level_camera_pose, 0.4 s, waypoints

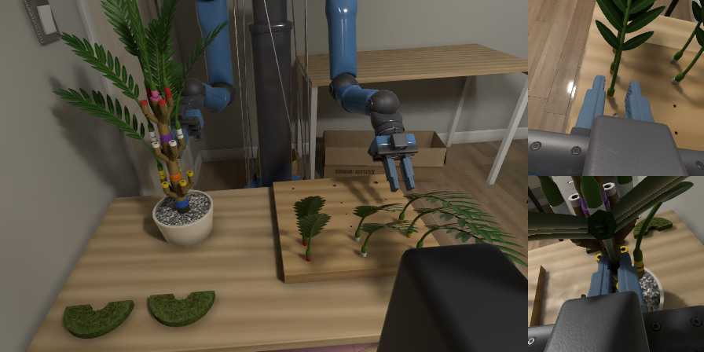R -233 352 665, -7 33 -94, -100 2 8, 10. L 300 443 613, 3 58 -81, -100 0 -4, 26. Base. Camera 1264, -3 55 84, 100 6 0
R442588416493533406400502508010 L575611403503558419400500496026 B500500500

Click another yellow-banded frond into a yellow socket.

R442590416492535407400501509000 L575615398503558419400500497026
